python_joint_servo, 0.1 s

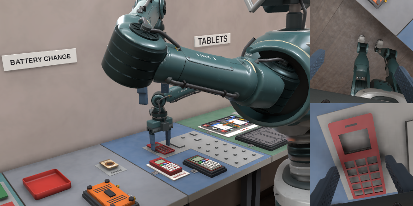R joints 72 34 -96 55 -93 68 -131, 568 -294 847, 0 1 -100, -44 -90 -1, 73. L joints 117 55 -86 123 118 -103 72, 327 202 1211, -1 0 -100, 0 -100 0, 110. Torso joints 477. Base. Camera -45 920 1401, 45 -86 -26, -89 -45 -4
right.servo_j([1.257, 0.594, -1.679, 0.968, -1.619, 1.189, -2.291])
right.gripper.move(0.073)
left.servo_j([2.046, 0.966, -1.498, 2.150, 2.068, -1.795, 1.251])
left.gripper.move(0.110)
torso.move(0.477)
base.move(0.000, 0.000, 0.000)

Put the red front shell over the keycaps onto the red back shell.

right.servo_j([1.251, 0.587, -1.684, 0.962, -1.629, 1.180, -2.285])
